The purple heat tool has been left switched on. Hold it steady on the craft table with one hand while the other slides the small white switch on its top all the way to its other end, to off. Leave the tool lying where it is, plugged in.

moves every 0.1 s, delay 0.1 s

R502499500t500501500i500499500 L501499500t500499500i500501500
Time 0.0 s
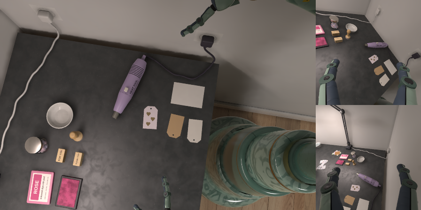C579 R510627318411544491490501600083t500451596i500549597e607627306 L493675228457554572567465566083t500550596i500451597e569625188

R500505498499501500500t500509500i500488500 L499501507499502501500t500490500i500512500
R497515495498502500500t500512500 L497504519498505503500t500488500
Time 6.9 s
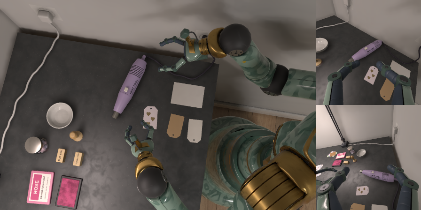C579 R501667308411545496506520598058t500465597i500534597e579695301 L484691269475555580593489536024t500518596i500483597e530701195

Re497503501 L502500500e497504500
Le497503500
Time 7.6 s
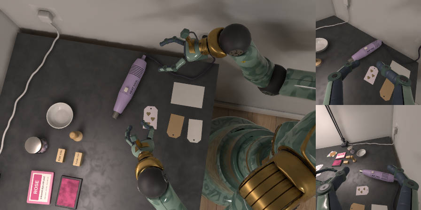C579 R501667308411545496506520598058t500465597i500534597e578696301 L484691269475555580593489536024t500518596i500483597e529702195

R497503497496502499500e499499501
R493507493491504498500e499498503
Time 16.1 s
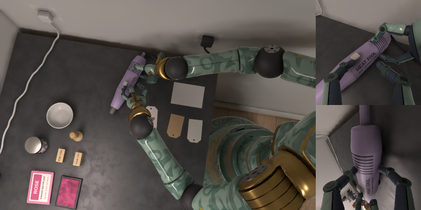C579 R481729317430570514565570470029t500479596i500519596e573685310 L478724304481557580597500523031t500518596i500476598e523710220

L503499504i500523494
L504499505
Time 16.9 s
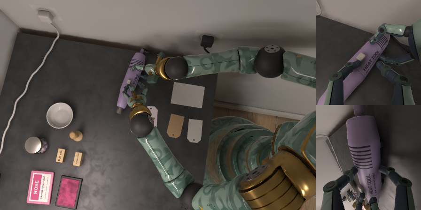C579 R481729317430570514565570470029t500479596i500519596e573685311 L479724305481558580597500523022t500518596i500485596e523710221

L504498504i500514495
Li500513496
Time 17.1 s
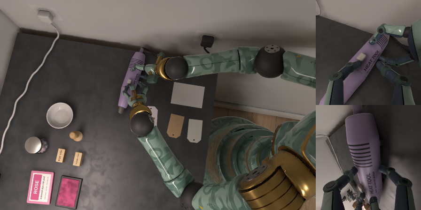C579 R481729317430570514565570470030t500479596i500520596e573685311 L479724306481558580597500523021t500518596i500485596e524710221

L503498503i500512496
hold
Li500511497
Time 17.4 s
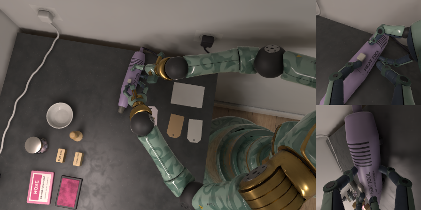C579 R481729317430570514565570470030t500479596i500520596e573685311 L479724306481558580597500523022t500518596i500485596e524710221

L503499504
L504499506i500510497
hold
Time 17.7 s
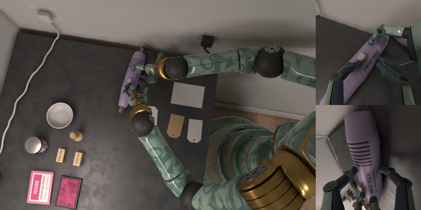C579 R481729317430570514565570470030t500479596i500520596e573685310 L479724306481558580597500523022t500518596i500485596e524710221

Li500509498
Li500509498
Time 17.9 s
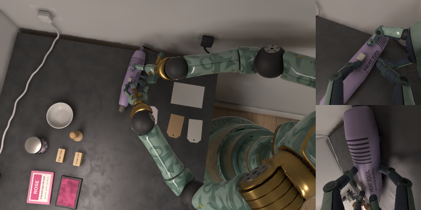C579 R481729317430570514565570470030t500479596i500520596e573685310 L480724307481557580597500523022t500518596i500485596e524710222

Li500508498
hold
L503498504i500508499
L503498506i500507499
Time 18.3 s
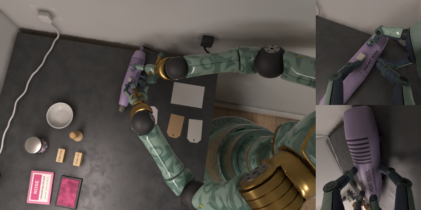C579 R481729317430570514565570470030t500479596i500520596e573685310 L480724307481558580597500523022t500518596i500485596e524711222

hold
Ri500496500 L503499503i500507499
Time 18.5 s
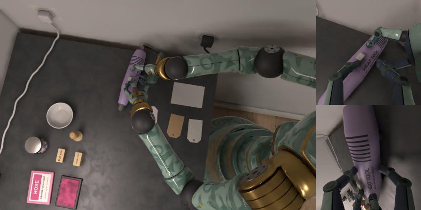C579 R481729317430570514565570470029t500479596i500519596e573685310 L480724308481558580597500523023t500518596i500484597e524711223

Ri500497500
hold
L501499500t500505500i500502499
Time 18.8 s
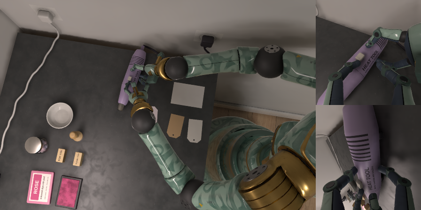C579 R481729317430570514565570470029t500479596i500519596e573685310 L480724308481557580597500523024t500518596i500483597e524711223

L497498487t500510500i500496500
L493497474i500493500
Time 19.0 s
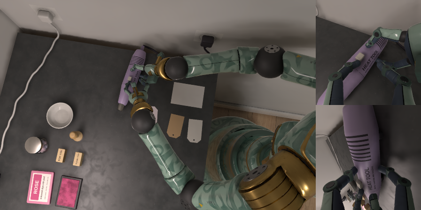C579 R481729317430570513564570470029t500479596i500519596e573685310 L479724306482557580597500522027t500522596i500484597e524710221

L493493474i500490500
L496486482i500492500
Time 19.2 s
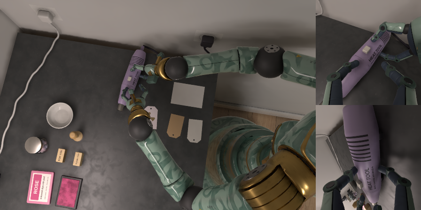C579 R481729317430570513565570470029t500479596i500519596e573685310 L478724301482557580598500522036t500526596i500480597e523710218

L501472481
L504460475i500497500
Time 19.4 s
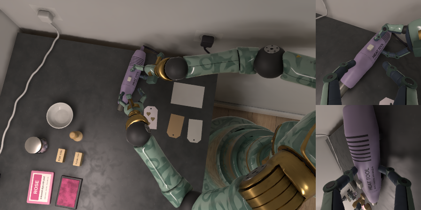C579 R481729317430570513565570470029t500479596i500519596e573685310 L477720298482557580598500522042t500527596i500475597e522708215

L505460474
L505468478
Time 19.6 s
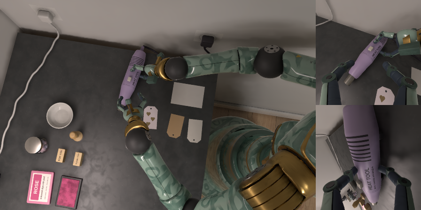C579 R481729317430570513565570470029t500479596i500519596e573685310 L478709291482557580598500522043t500528596i500473597e521705208

L504478484
L503487490
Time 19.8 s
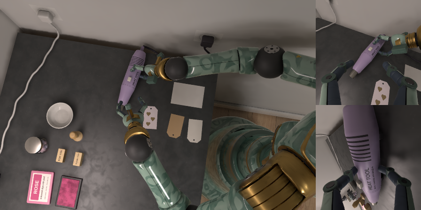C579 R481729316430570513565570470029t500479596i500519596e573685310 L478705288482557580598500522044t500528596i500473597e520704206

L502494495
hold
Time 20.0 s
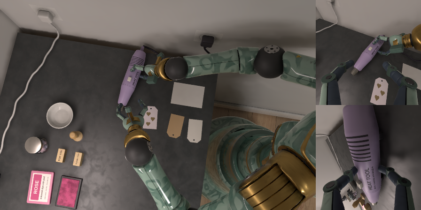C579 R481729317430570513565570470029t500479596i500519596e573685310 L479703286482557580598500522044t500528596i500473597e520703204

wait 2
R502499500500500500500
hold
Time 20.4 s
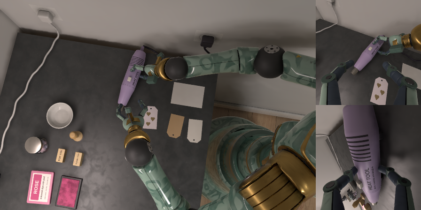C579 R481729317430570513565570470029t500479596i500519596e573685310 L479703286482557580598500522044t500528596i500473597e520703204

hold
R502500499
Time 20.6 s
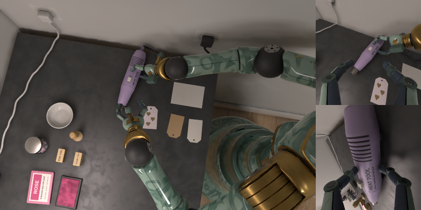C579 R481729317430570513564570470029t500480596i500519596e573685310 L478703286482557580598500522044t500528596i500473597e520703204

R502499500
hold
